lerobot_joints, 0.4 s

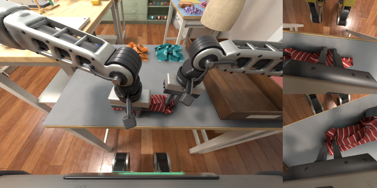R joints 86 47 -89 129 -93 83 -92, 328 -118 17, 0 13 -99, 11 99 13, 18. L joints 103 21 -105 127 -87 73 -83, 281 28 13, 0 -3 -100, 14 99 -3, 19. Torso joints 286. Base. Head 0 53. Camera 114 0 351, 61 0 -80, 0 -100 0
{"right_j1.pos": 85.7, "right_j2.pos": 47.0, "right_j3.pos": -88.9, "right_j4.pos": 128.8, "right_j5.pos": -92.7, "right_j6.pos": 83.0, "right_j7.pos": -92.2, "right_grip.pos": 16, "left_j1.pos": 102.6, "left_j2.pos": 20.6, "left_j3.pos": -105.0, "left_j4.pos": 126.8, "left_j5.pos": -87.1, "left_j6.pos": 73.0, "left_j7.pos": -83.4, "left_grip.pos": 17, "t1.pos": 286.4, "forward.pos": 0.0, "left.pos": 0.0, "turn_left.pos": 0.0, "pan.pos": 0.0, "tilt.pos": 52.7}

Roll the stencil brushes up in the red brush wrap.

{"right_j1.pos": 85.7, "right_j2.pos": 46.9, "right_j3.pos": -88.9, "right_j4.pos": 128.8, "right_j5.pos": -92.7, "right_j6.pos": 83.0, "right_j7.pos": -92.2, "right_grip.pos": 7, "left_j1.pos": 102.4, "left_j2.pos": 20.9, "left_j3.pos": -105.1, "left_j4.pos": 127.1, "left_j5.pos": -87.6, "left_j6.pos": 72.6, "left_j7.pos": -83.3, "left_grip.pos": 4, "t1.pos": 286.3, "forward.pos": 0.0, "left.pos": 0.0, "turn_left.pos": 0.0, "pan.pos": 0.0, "tilt.pos": 52.7}
